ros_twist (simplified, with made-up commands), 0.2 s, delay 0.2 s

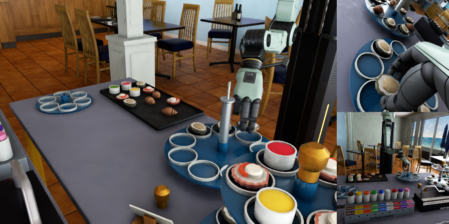R 430 348 110, 1 -1 -100, 60 80 0, 45, tips 20 23 149, 30 88 150, 8 87 150, -13 51 68. Base. Camera 903 1034 517, -27 -86 -43, -96 29 1

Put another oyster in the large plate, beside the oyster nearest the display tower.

twist: {linear: {x: -0.028, y: 0.119, z: -0.057}, angular: {x: -0.01, y: -0.02, z: 0.18}}
gripper: {position: 0.031}
thumb: {thumb_x: 0.000, thumb_y: 0.000, thumb_z: 0.000}
index: {index_x: 0.000, index_y: 0.000, index_z: 0.000}
middle: {middle_x: 0.000, middle_y: 0.000, middle_z: 0.000}
ring: {ring_x: 0.000, ring_y: 0.000, ring_z: 0.000}
cmd_vel: {linear: {x: 0.000, y: 0.000}, angular: {z: 0.00}}
